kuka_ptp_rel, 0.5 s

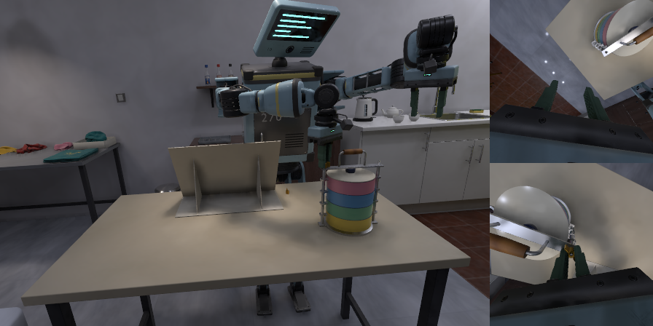R joints 100 -1 -86 65 -93 93 32, 506 47 1041, -1 0 -100, 55 -84 0, 13. L joints 113 35 -81 63 87 -115 -24, 556 321 1190, -8 12 -99, -79 -61 -1, 50. Torso joints 501. Base. Camera 1266 -240 1287, -96 4 -29, 6 100 -5

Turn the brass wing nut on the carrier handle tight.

R: PTP_REL {A1 -0.04, A2 0.14, A3 0.05, A4 0.33, A5 -0.17, A6 0.08, A7 8.92}
R: GRIP(0.4)
L: PTP_REL {A1 0.01, A2 0.01, A3 0.01, A4 0.06, A5 0.01, A6 -0.02, A7 0.06}
